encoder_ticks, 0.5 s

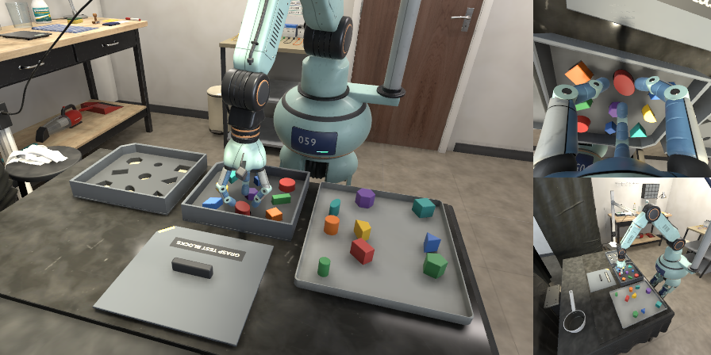R joints 10 35 107 1 30 94, 453 -89 824, 0 -2 -100, -26 -97 2, 42, tips 0 -29 146, 25 15 146, -25 15 146. Torso joints 265. Base. Camera 1091 143 1280, -83 -23 -51, -29 96 3
2161,2444,3265,2057,2386,3120,42,0,-29,146,25,15,146,-25,15,146,265,0,0,2048

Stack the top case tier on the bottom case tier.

2185,2425,3270,2064,2401,3063,116,0,-69,147,62,36,147,-62,36,147,265,0,0,2048
